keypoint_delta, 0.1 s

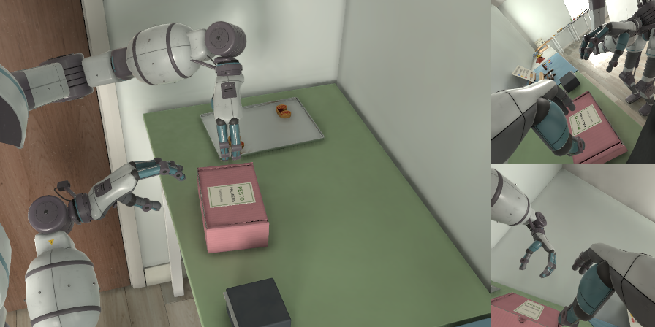R -177 948 1039, 81 48 33, 50 -87 3, 95, tips 21 0 153, 30 115 154, 6 115 154. L -43 951 1209, 1 100 -1, -17 1 99, 65, tips 21 -15 153, 30 -101 155, 6 -101 155. Base. Camera 1154, 0 64 77, 100 -1 0

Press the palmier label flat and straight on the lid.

done
